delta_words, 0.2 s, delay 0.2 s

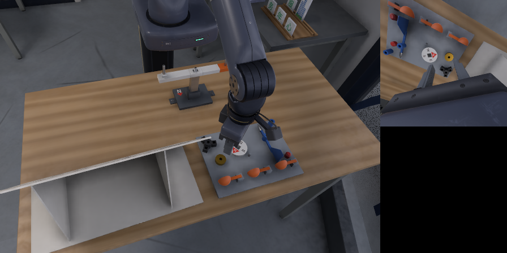R 149 553 341, 5 100 1, -51 3 -86, 49. Base. Camera 665, 6 82 57, 100 -7 0

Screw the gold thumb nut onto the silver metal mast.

R left 10 down 28 near 3 tipnear 1 ccw 17 tipleft 2 B500500500
